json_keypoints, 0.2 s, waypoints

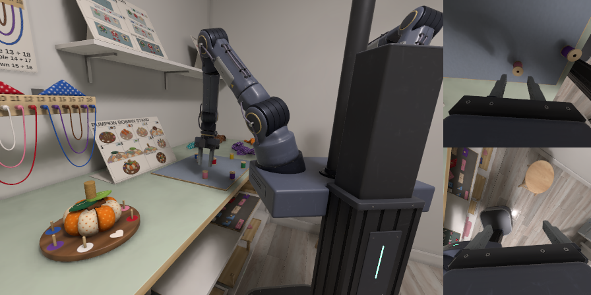R 408 -368 372, 0 0 -100, 0 -100 0, 110. L 340 389 83, -15 9 -98, -53 -85 0, 44. Base. Camera -573 421 378, 97 -12 -23, -11 -99 3
{"right": {"points": [408.2, -367.6, 491.6, 407.9, -302.6, 371.6, 407.9, -432.6, 371.6]}, "left": {"points": [358.0, 377.8, 201.5, 323.3, 361.3, 83.4, 357.1, 415.9, 83.3]}, "base": [0.0, 0.0, 0.000]}

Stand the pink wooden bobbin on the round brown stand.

{"right": {"points": [408.2, -367.9, 491.5, 408.0, -302.8, 371.5, 408.0, -432.8, 371.5]}, "left": {"points": [356.9, 377.6, 193.0, 322.1, 361.1, 74.9, 355.9, 415.7, 74.8]}, "base": [0.0, 0.1, 0.000]}
